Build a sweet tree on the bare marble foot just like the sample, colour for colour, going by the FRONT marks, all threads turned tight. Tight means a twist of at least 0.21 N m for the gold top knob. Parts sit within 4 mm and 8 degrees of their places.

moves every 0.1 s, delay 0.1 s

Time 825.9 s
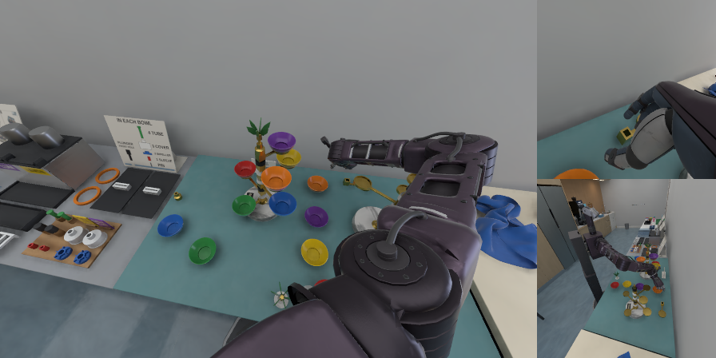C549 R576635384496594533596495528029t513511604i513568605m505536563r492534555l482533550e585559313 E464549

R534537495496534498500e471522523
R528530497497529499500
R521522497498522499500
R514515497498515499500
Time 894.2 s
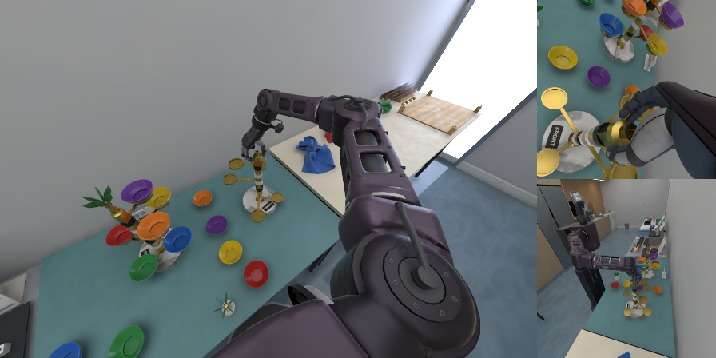C549 R489612375521598507407522470034t513516605i520562605m506563605r492534556l482533550e545553335 E464549

Rt500501500i500499500m499500500
Rt500505499i500498500m500499500r500500499l501500499
Rt501510498i500497499m500497499r500500497l501500498
Rt501513497i499495499m500495499
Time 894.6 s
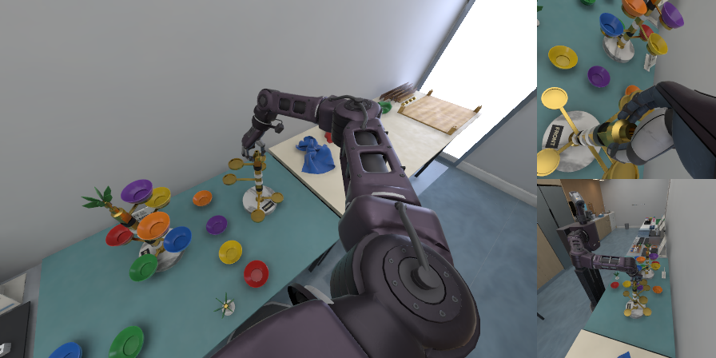C549 R489612375521598507407522470029t513518605i520559605m505560605r492534555l482533550e545553335 E464549

Rl500500498
Rt501514497i499494499m500494499r500500498l500500498
Rm500494498r500500498
Rr500500498l501500498
R499499498500506500500r500500498
R499499499500517499500r500500498l500500498
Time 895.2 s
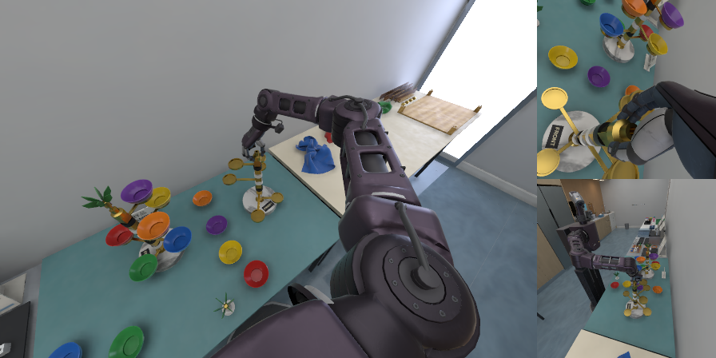C549 R489612375521598507407522470026t513519604i520557605m505558605r492534551l482533546e545553335 E464549

R499499500500532499500
R499499500500548499500r500501498l500501498
R499499501501559500500e520487494
R500499501501563500500
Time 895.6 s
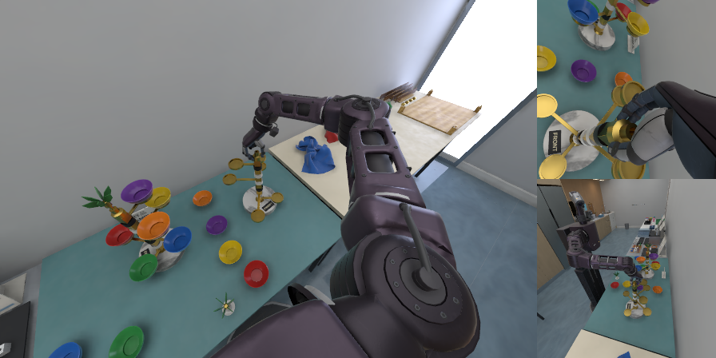C549 R489612375523597499403523504026t512519604i520557605m505558605r492534549l482533544e550552334 E464549

R500499501500564501500
R500500500500564501500r500501499l500501499
R501499500500564500500
R501499500500564500500e485492504
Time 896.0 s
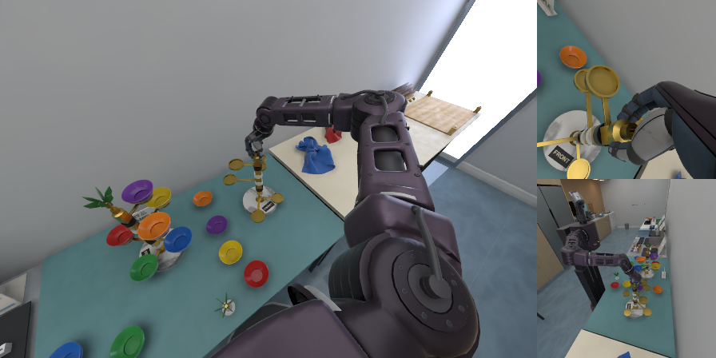C549 R489612376514597483436522573026t512520604i520557605m505558605r492535548l482534543e554548333 E464549

R501499500500559500500
R501499499500548500500
R501499499500532499500t502512497r499501499
R500499499500516499500
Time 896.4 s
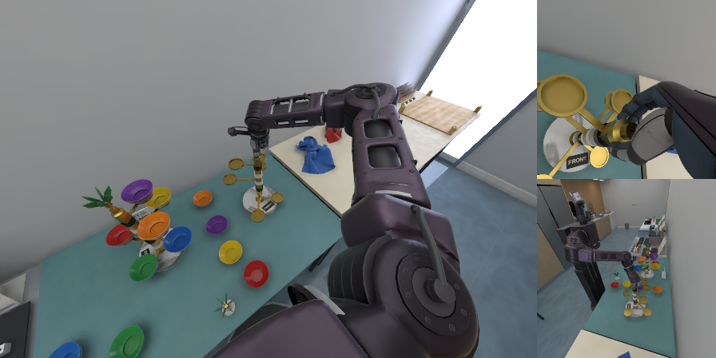C549 R489612376499598478502522598026t512520604i520557605m505559605r492535547l482535543e549545334 E464549

hold
hold
hold
Rt501506499i500497499m500497499
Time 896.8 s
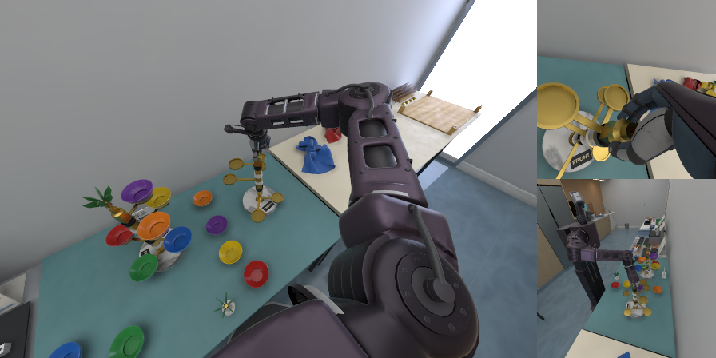C549 R489612376497598479516522596026t512520604i520557605m505559605r491536547l482535542e547545334 E464549

Rt499500500i500499500m500499500
Rt500498500i500502500m500502500
Rt500496500i500504500m500504500
Rt501494500i500508500m500507500r500500501l500500501
Rm500505500r500498505l500498504
Rt500498500i500504500r500499504l500499503
Rr501498504l501499505
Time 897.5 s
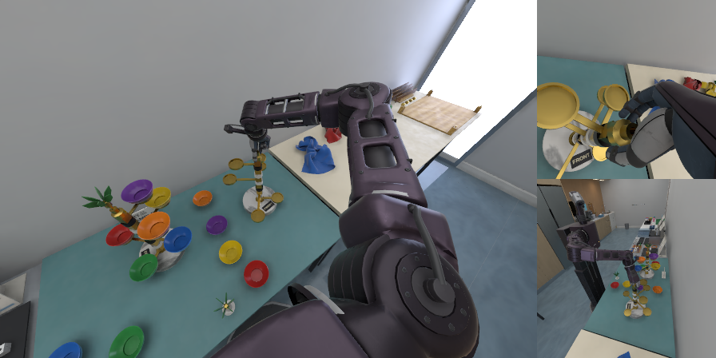C549 R489612376497598478516522596039t512513605i520565605m506565605r491535548l482534544e547545334 E464549

Rr500499504
Rr500500504l501499503
R500499498500494500500
R499499498500483500500l500500501
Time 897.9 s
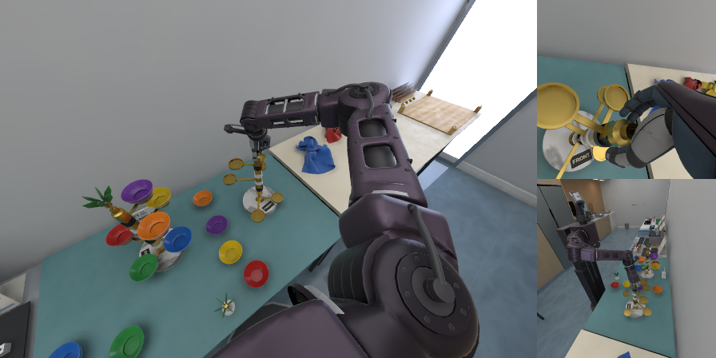C549 R489612376497598478516522596040t512513605i520566605m506566605r492534554l482533549e547545334 E464549

R499500498500468500500r500500501e513501497
R499500498500452500500
R498499498500442500500
R498499497500437501500
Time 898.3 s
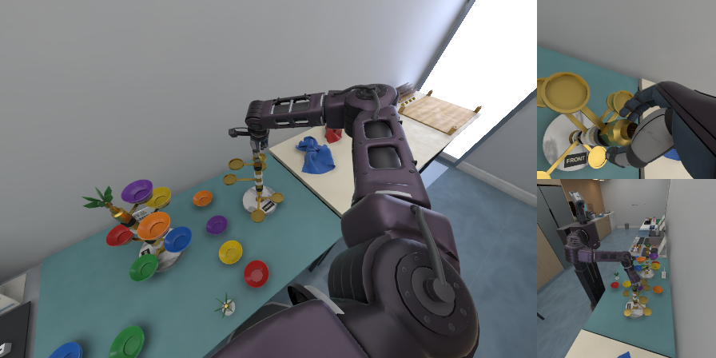C549 R489612376505597478481522596040t512513605i520566605m505566605r492534555l482533550e550546333 E464549

R498499497500436501500
R499500497500436500500e498507501
R499499497500436500500
R499499497500435500500
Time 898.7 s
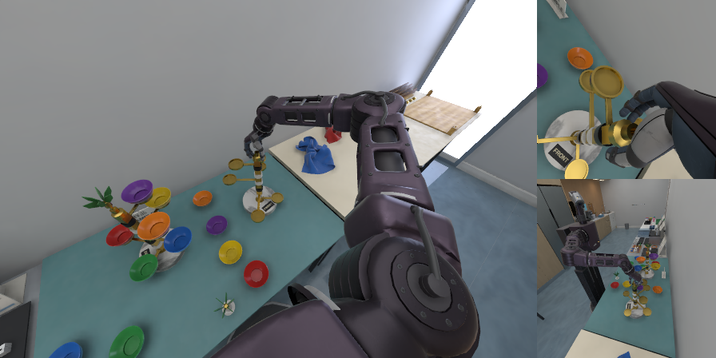C549 R489612375519597487418523552040t512513605i520566605m505566605r492534556l482533550e553549333 E464549

R499499497500441501500
R500499497500452501500
R500499497500468501500
R500499498500484500500
